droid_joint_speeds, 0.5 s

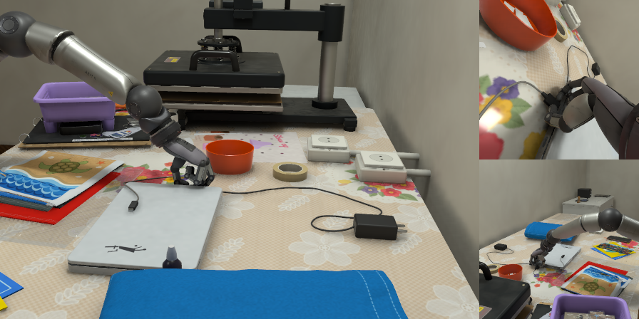R joints 120 17 -47 67 47 -27 -22, 528 -550 6, -6 -3 -100, 69 -72 -2, 7, tips 18 25 91, 17 51 92, 5 38 52, -8 36 47. Torso joints 578. Camera 5 -1340 430, 59 72 -35, 78 -63 2

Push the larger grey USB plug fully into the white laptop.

[0.01, 0.01, 0.00, 0.01, 0.00, 0.00, -0.02, 1.00, 0.000, 0.000, 0.000, 0.000, 0.000, 0.000, 0.000, 0.000, 0.000, 0.000, 0.000, 0.000, 0.000]
